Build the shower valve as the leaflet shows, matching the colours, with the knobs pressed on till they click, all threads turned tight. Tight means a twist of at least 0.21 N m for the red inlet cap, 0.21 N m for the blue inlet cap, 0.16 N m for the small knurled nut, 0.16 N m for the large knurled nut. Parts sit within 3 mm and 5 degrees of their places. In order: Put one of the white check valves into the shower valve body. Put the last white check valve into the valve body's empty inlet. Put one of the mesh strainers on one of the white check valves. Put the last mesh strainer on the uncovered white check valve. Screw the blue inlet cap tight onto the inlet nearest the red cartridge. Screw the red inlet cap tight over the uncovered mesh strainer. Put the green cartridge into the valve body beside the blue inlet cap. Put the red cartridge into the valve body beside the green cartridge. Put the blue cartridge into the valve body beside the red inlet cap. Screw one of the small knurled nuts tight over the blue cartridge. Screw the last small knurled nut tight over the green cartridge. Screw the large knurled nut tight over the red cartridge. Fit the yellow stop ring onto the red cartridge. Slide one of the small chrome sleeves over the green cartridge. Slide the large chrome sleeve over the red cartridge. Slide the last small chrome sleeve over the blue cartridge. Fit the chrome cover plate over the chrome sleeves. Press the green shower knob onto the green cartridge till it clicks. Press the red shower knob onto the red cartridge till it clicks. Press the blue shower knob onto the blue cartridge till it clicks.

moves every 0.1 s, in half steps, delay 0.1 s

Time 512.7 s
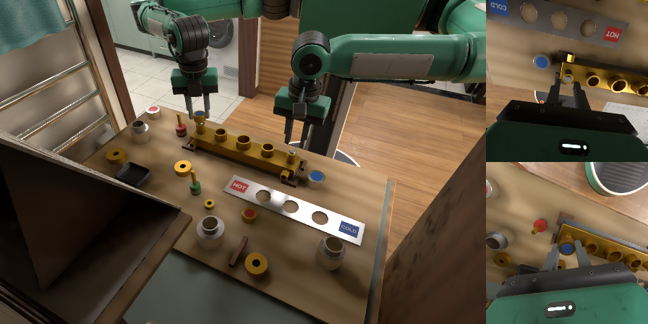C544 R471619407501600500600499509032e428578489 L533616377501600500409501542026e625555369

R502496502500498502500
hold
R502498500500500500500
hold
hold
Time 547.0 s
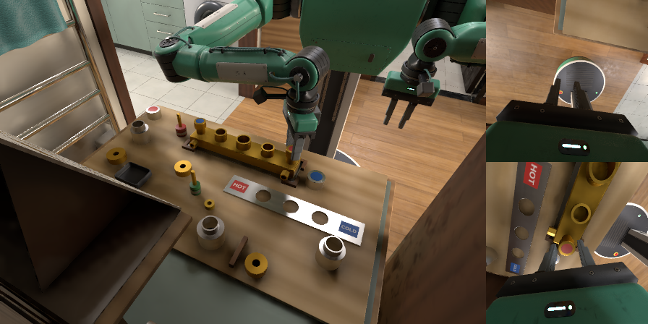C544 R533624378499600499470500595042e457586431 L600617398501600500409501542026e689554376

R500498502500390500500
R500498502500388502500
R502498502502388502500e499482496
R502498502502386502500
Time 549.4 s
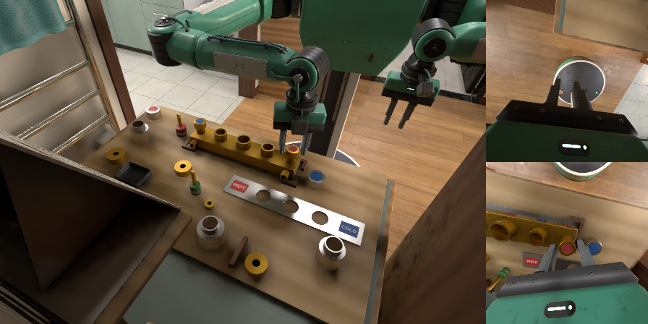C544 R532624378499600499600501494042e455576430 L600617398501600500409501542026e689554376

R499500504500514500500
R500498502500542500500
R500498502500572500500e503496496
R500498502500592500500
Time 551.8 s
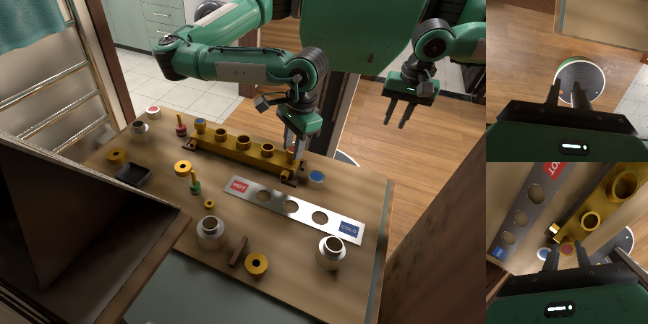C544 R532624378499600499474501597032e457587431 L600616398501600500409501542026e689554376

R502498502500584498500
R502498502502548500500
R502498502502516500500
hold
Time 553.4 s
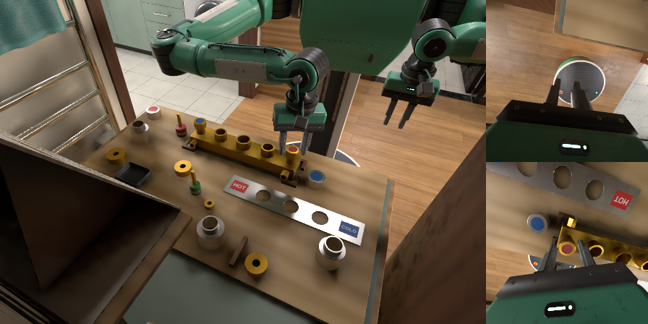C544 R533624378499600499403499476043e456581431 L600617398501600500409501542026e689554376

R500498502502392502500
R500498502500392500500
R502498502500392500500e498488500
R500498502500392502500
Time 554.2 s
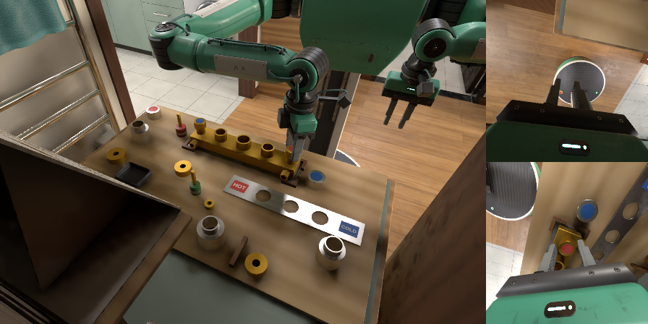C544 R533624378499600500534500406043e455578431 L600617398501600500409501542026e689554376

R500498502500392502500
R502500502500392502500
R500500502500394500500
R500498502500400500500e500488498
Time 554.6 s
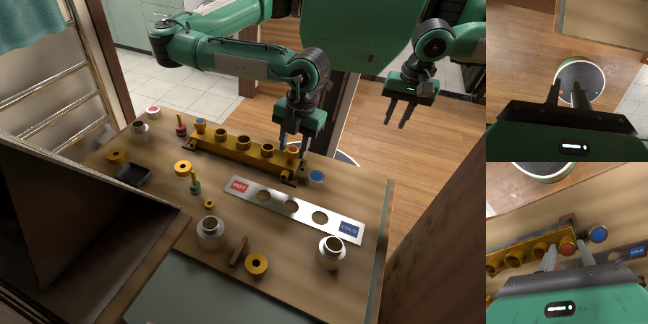C544 R533624378499600500592501461043e455577430 L600617398501600500409501542026e689554376

R500496502500414502500
R500498502500450500500
R500498502500484500500
R500498502
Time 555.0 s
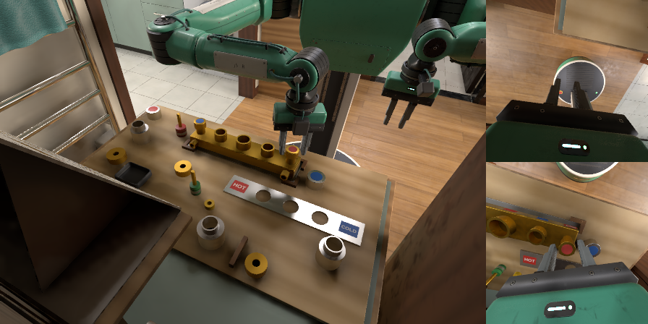C544 R532624378499600499600501502043e455575430 L600616398501600500409501542026e689554376

hold
R500498502500502500477
R500498502500504500500
R500498502500512500500
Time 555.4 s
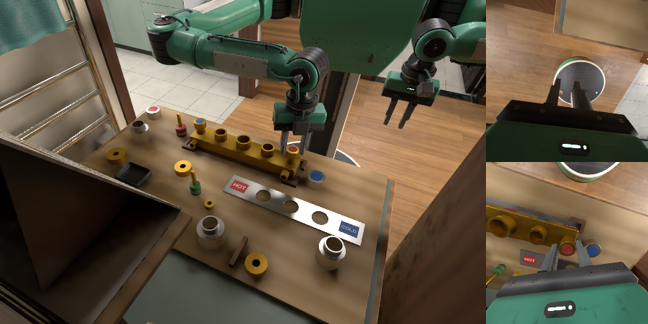C544 R533624378498600499600502500032e455575430 L600617398501600500409501542026e689554376

R500498502500542500500
R500498502500574500500
R500498502500592500500
R500498502500602500500
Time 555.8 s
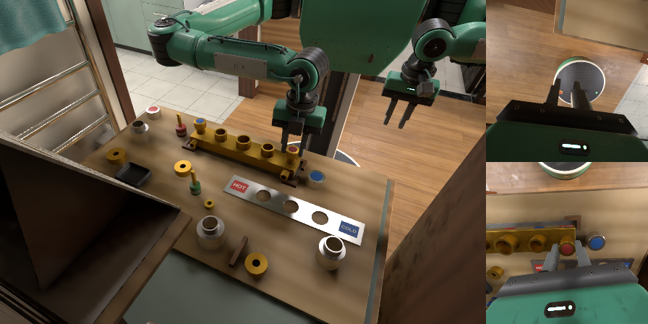C544 R533624378499600500588501453032e455576430 L600617398501600500409501542026e689554376

R500498502500606500500e502504498
R500498502500606500500
R500498502500606500500
R500498502500604500500
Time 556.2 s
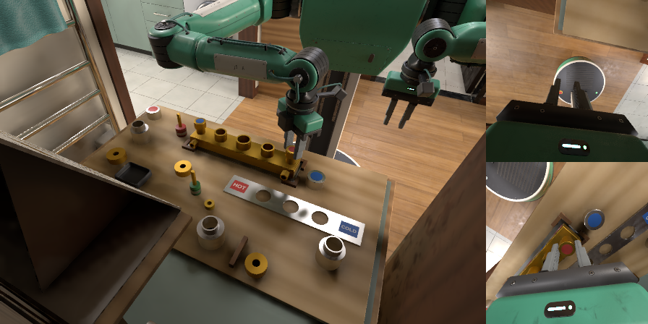C544 R533624378499600499526499403032e455578431 L600617398501600500409501542026e689554376

R500498502502606500500e505506497
R499498504502606500500
R499498504500606500500
R499498504500604498500
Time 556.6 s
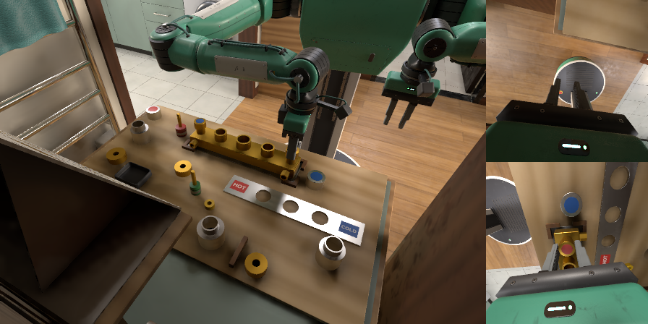C544 R533624378499600499448499415032e456580431 L600617398501600500409501542026e689554376

R499498504500604498500e502506498
R499498504500606498500
R499498504500606498500
R499498504500606498500
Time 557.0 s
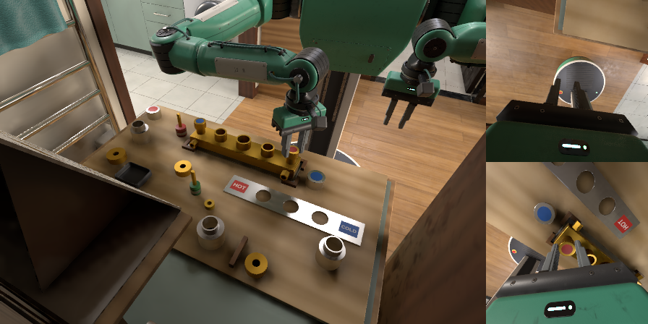C544 R533624378499600499402499480032e456582431 L600617398501600500409501542026e689554376

R501498504502604498500
R501498504502606498500e507510497
R501498504500606500500
R501498504500604500500
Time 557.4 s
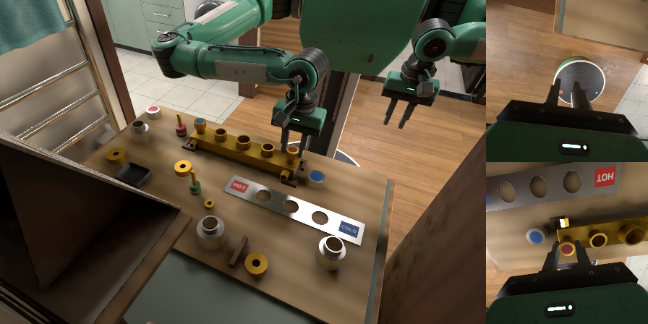C544 R533624378499600499418500557032e457584431 L600617398501600500409501542026e689554376

R501498504500606500500e504512499
R502500502500604500500
R502500502500596500500
R502500502500584498500
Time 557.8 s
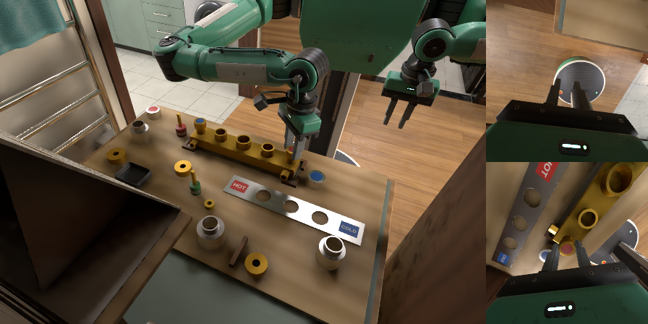C544 R533624378499600499482501598032e457587431 L600616398501600500409501542026e689554376

R502498502500550498500
Re500496498
hold
hold
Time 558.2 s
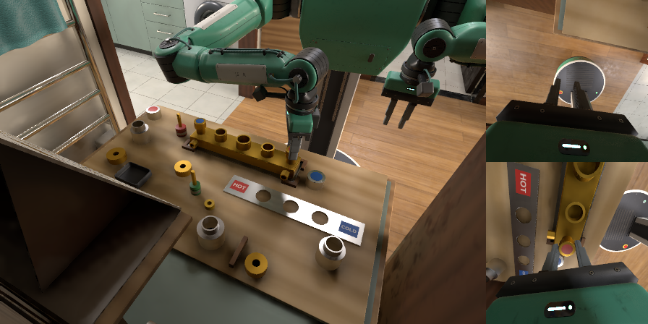C544 R533624378499600499504501600032e457588431 L600617398501600500409501542026e689554376

R502498502500462500511
R502498502502420500500
R502498502502400502500
R500498502500392502500
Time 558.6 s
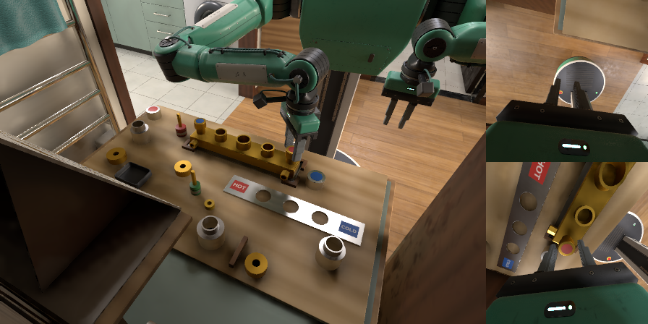C544 R533624378499600500456500590043e457586430 L600617398501600500409501542026e689554376

R500500502500390500500e496484499
R500500502500390500500
R500498502500390500500
R502498502502388502500
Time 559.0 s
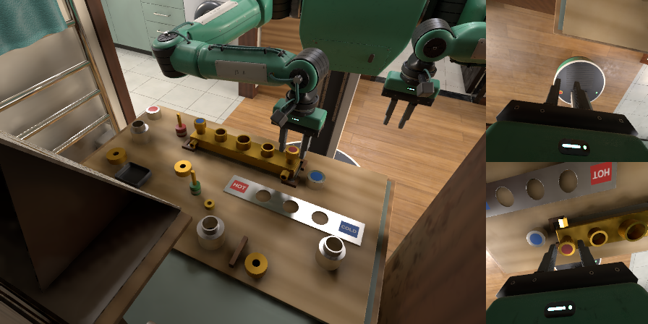C544 R533625378499600499403499526043e456583431 L600617398501600500409501542026e689554376

R500498502502388502500e501486496
R500498502500388500500
R500498502500390500500
R500498502500388502500
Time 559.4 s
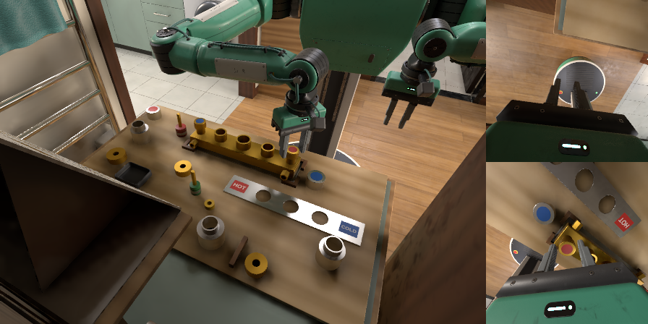C544 R533625378499600500418499443043e456581431 L600617398501600500409501542026e689554376

R500498502500388502500e500488498
R502498502502390502500
R502498502502390500500
R500498502500390500500e498490500
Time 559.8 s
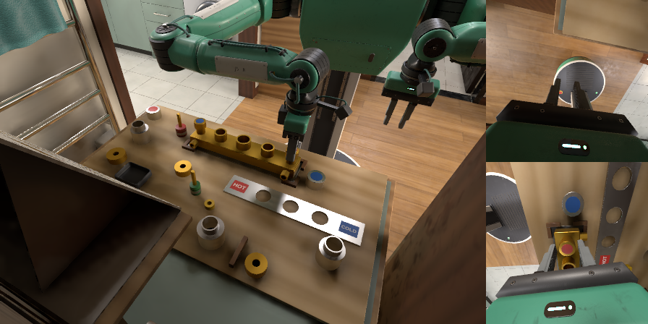C544 R533625378499600500489500401043e456579430 L600617398501600500409501542026e689554376

R498498502500388500500
R500498502500388502500
R500498502500390502500
R502498502500390500500e498486500
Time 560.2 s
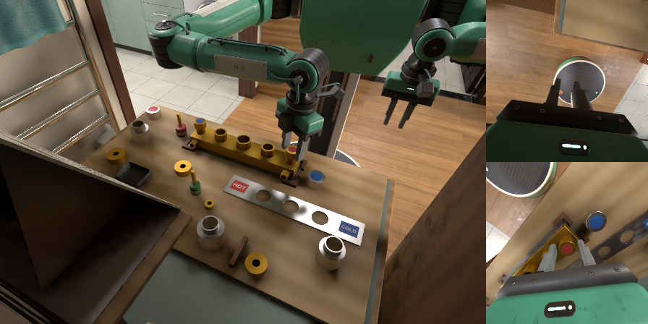C544 R532625378498600500568501427043e455577430 L600617398501600500409501542026e689554376

R500498502500388500500
R500498502500390500500
R500498502500398500500
R500498502500412502500
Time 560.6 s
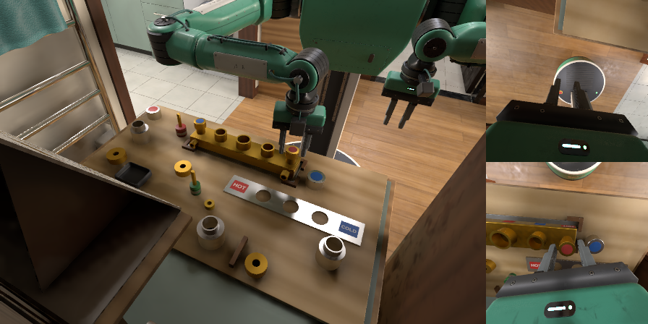C544 R533625378499600500600501501043e455575430 L600617398501600500409501542026e689554376

R500498502500448502500
R500498502500482500500
hold
hold
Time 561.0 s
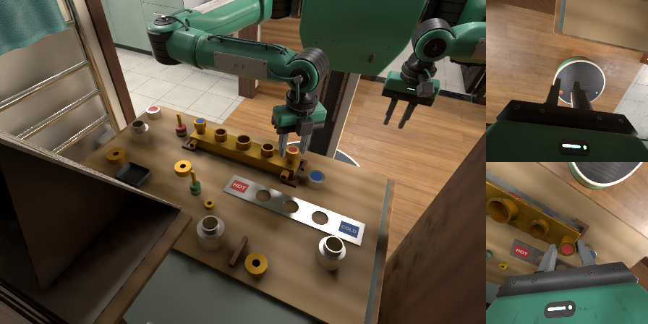C544 R532625378498600500597502525043e455575430 L600617398501600500409501542026e689554376

R502498502500506500477
R502498502500516500500
R500498502500544500500
R500498502498576500500e500502500
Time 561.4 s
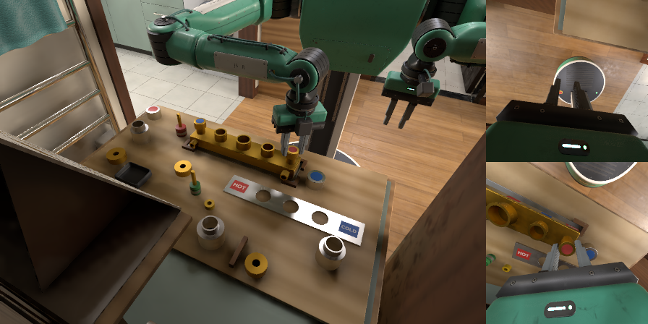C544 R533625378499600500600501508032e455575430 L600617398501600500409501542026e689554376

R500498502498598500500
R500498502500608498500
R500498502500610498500
R500498502500612500500e502504498
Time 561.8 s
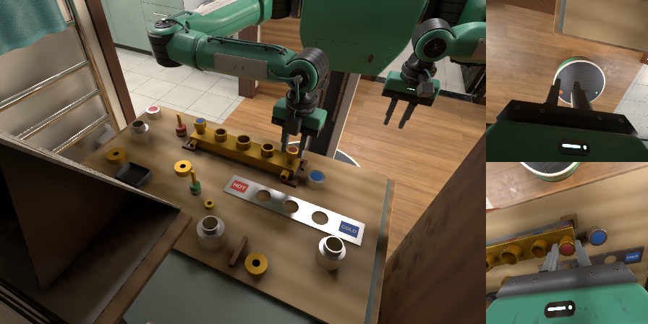C544 R533625378499600499575500434032e455577431 L600617398501600500409501542026e689554376

R500498502500612500500
R500498502500612500500
R500498502500612500500
R500498502502612500500e505504495
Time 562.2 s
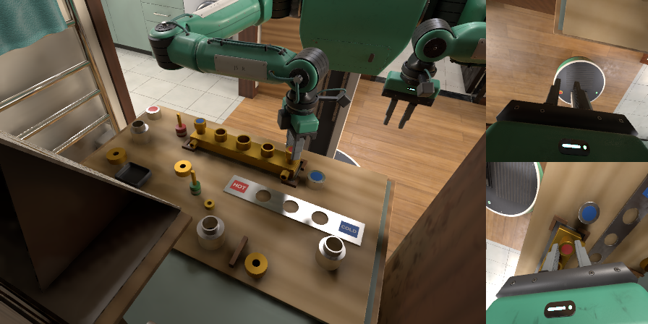C544 R533625378499600499499499400032e455579431 L600617398501600500409501542026e689554376

R499498504502612498500
R499498504500612498500
R499498504500612498500
R499498504500612498500
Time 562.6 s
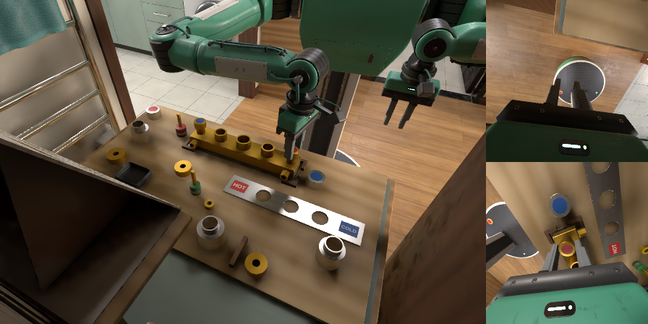C544 R533625378499600499423498436032e456581431 L600617398501600500409501542026e689554376

R499498504500612498500e504508499
R499498504502612498500
R499498504502612498500
R501498504500612498500
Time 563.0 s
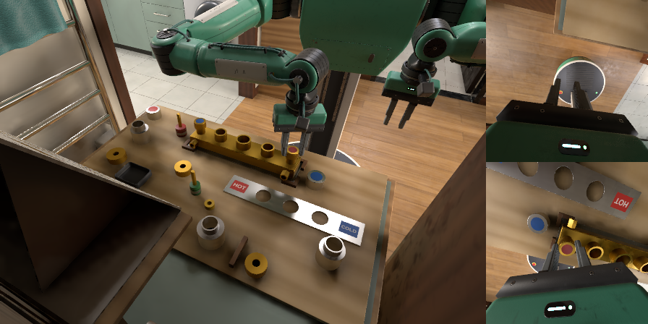C544 R533625378499600500401499517032e456583431 L600617398501600500409501542026e689554376

R501498504500612500500
R501498504500610500500e502506498
R501498504500602500500
R501498504500588500500
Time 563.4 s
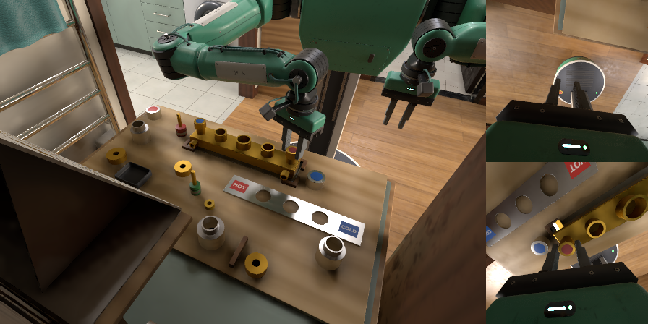C544 R532625378499600499446500584032e457585431 L600617398501600500409501542026e689554376

R502498502500552500500
R502498502500518500500
hold
hold
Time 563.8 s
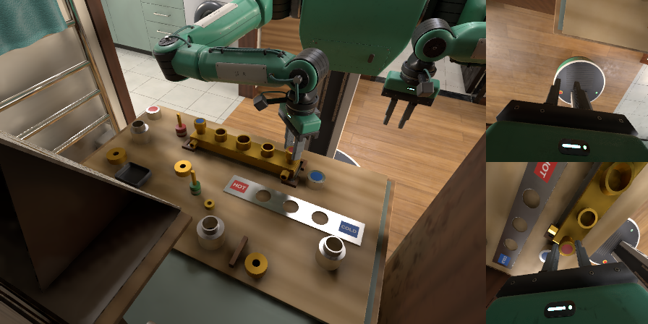C544 R533625378499600499467500594032e457586431 L600616398501600500409501542026e689554376

R502498502500516500500
R502498502500528500500
R500498502500520500500
hold
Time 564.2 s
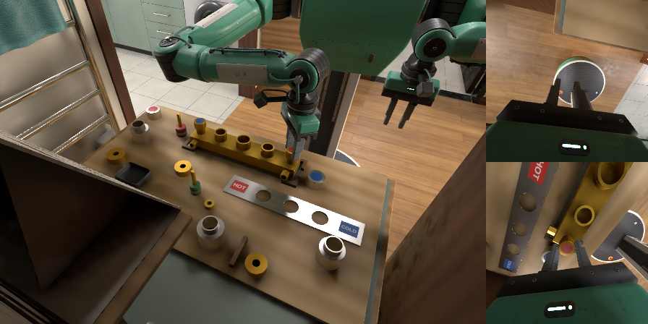C544 R533625378499600500479500598032e457587431 L600617398501600500409501542026e689554376

hold
R500500502500516500500
R500500502500528500500
R500498502500520500500
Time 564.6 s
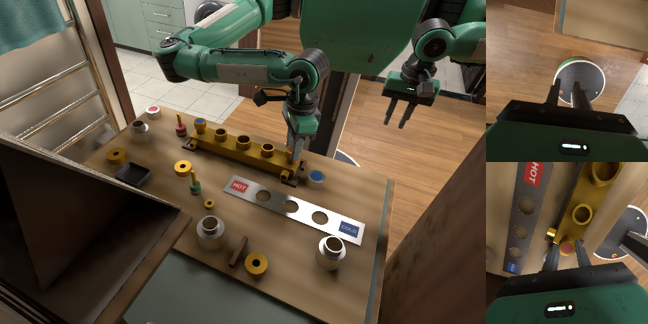C544 R533625378499600500489500599032e458587431 L600617398501600500409501542026e689554376

hold
hold
R500498502500516500500
R500498502500528500500
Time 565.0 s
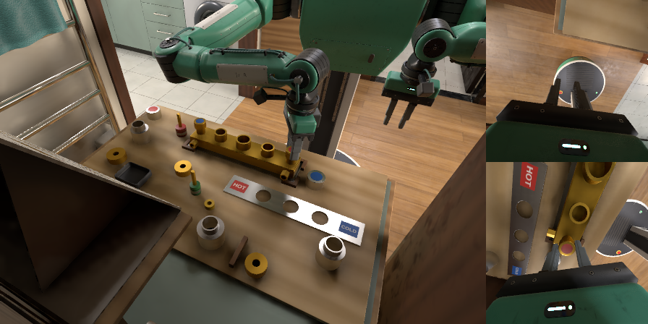C544 R533625378499600500496500600032e458588431 L600617398501600500409501542026e689554376

R500498502500522500500
hold
hold
R500498502500502500511
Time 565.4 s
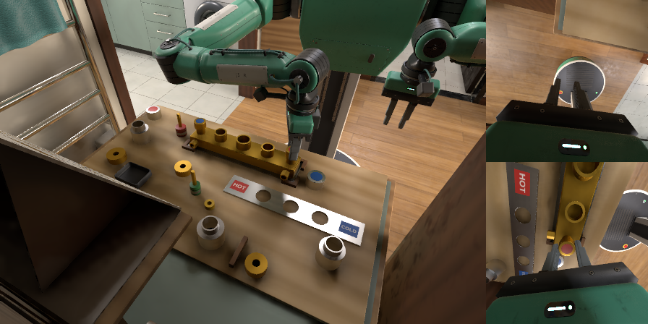C544 R533625378499600500505500600032e458588431 L600617398501600500409501542026e689554376

hold
hold
hold
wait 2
R498482502500490500500
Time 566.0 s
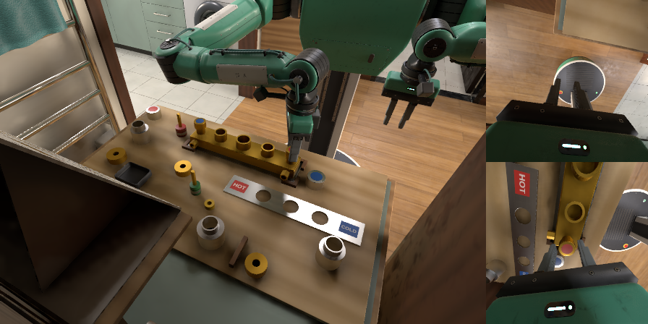C544 R533625378499600500506500600043e458588431 L600617398501600500409501542026e689554376

R492466499500476500485e490462498
R475462494498466500500
R451466488498460498500
R425480479500456498500
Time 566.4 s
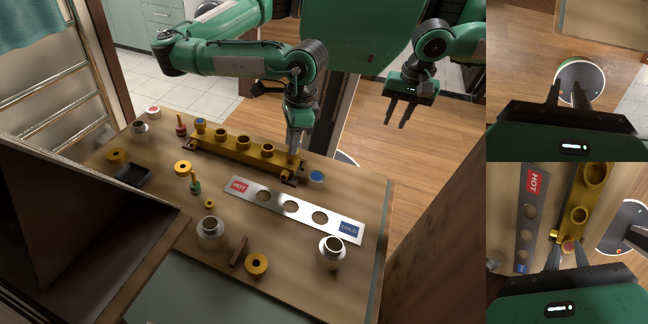C544 R529618377499600499486501599028e454581433 L600617398501600500409501542026e689554376

R406494469500456500500
R396502466500458502500
R392502465500458502500
R390500465500456500500e474486532
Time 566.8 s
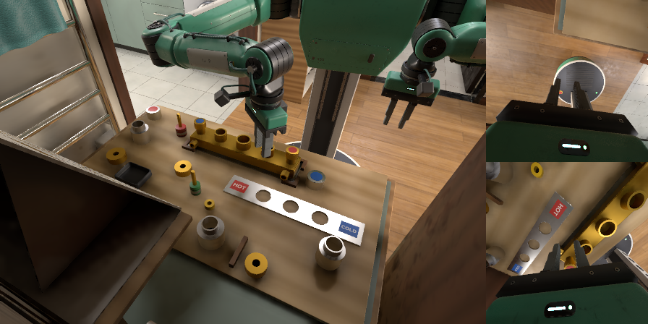C544 R507617370500600500454500589028e447580441 L600617398501600500409501542026e689554376

R392500467500456500500e479486527
R402502471500456502500e487492518
R415502473500456502500e492492511
R431500476500456500500
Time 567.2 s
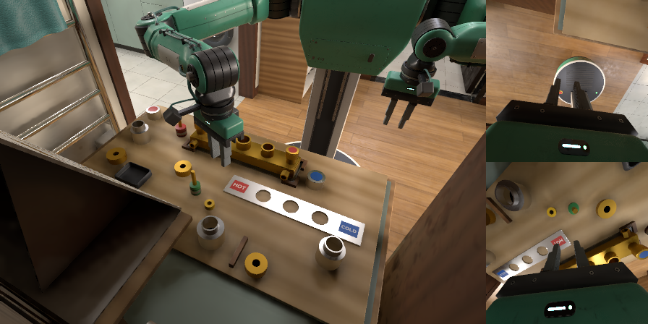C544 R484618362500600501427500568028e443577446 L600617398501600500409501542026e689554376

R446500483498458500500
R465500490498466502500
R481500495500478502500
R492498499500490502500
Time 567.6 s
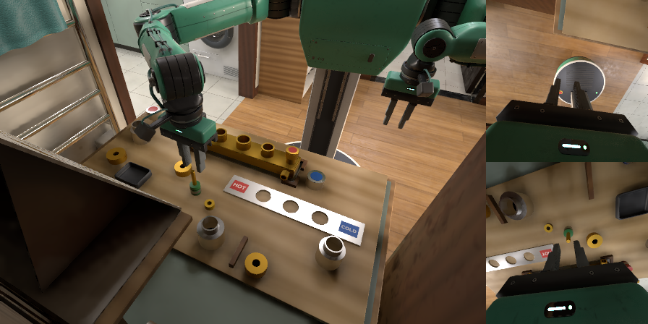C544 R473619359501600500411501545028e442576447 L600617398501600500409501542026e689554376

hold
hold
R502498502500500500500
hold
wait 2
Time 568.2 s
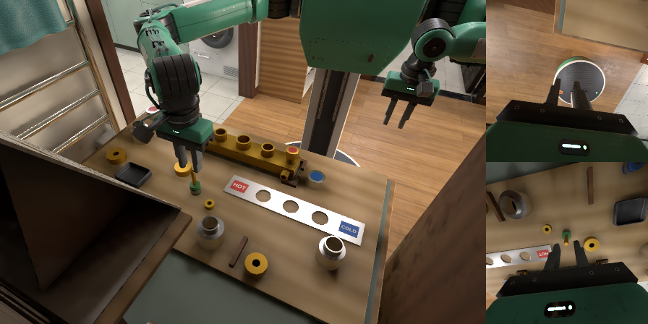C544 R473619358500600501410500543028e442576447 L600617398501600500409501542026e689554376

hold
R504498501
hold
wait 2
R504510503
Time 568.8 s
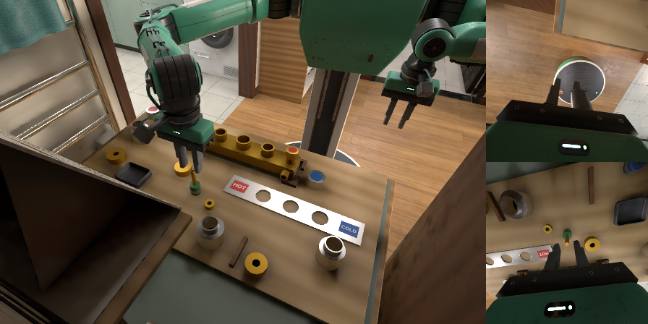C544 R473619358500600501410500543028e442576447 L600617398501600500409501542026e689554376

R506524503
R504532501
R502534500
R502526502500500502500
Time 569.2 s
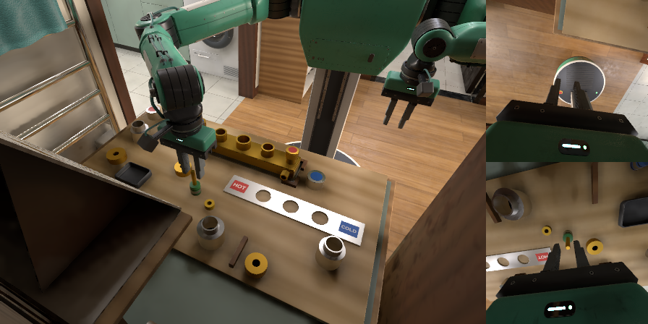C544 R474626358500600501410500543028e443579447 L600617398501600500409501542026e689554376

R500514502
R502506502
hold
hold
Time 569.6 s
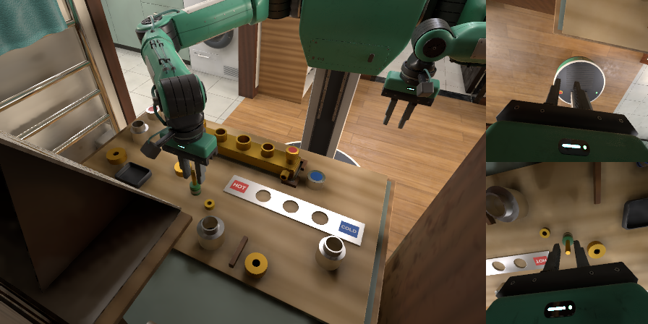C544 R474628358500600501410499543028e443580447 L600617398501600500409501542026e689554376

R500498500500500500472
hold
hold
hold
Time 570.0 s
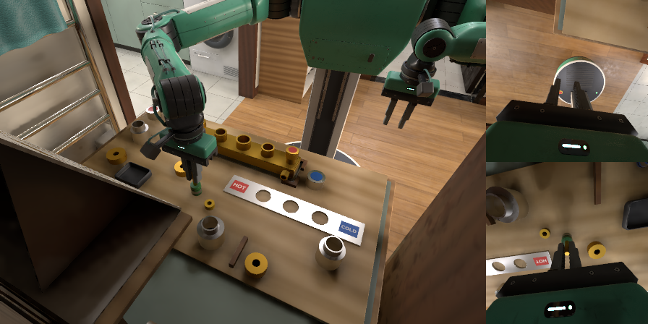C544 R473628358500600501410499543009e443580447 L600617398501600500409501542026e689554376

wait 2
R503482509
R507464519
R516452547e481480525
R524448575e472478542
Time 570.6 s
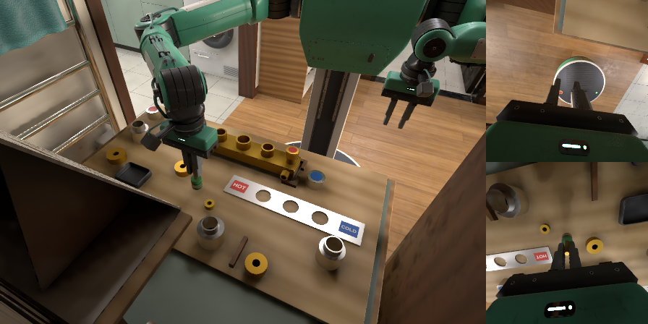C544 R475622363499600500410499543009e440578450 L600617398501600500409501542026e689554376

R528450596e468484557
R534452607e469484560
R533460603
R530470595
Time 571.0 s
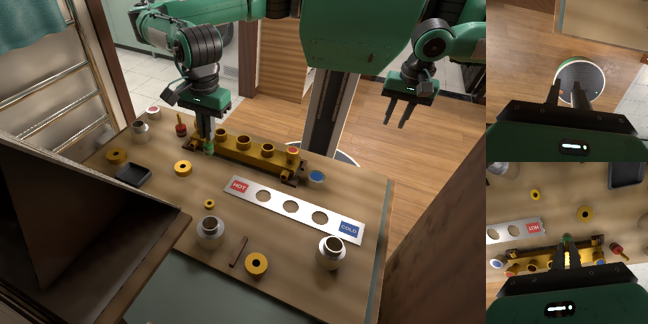C544 R482612385499600499410500543009e434574464 L600617398501600500409501542026e689554376

R525486579500500498500
R520496562
R515500543
R510502526
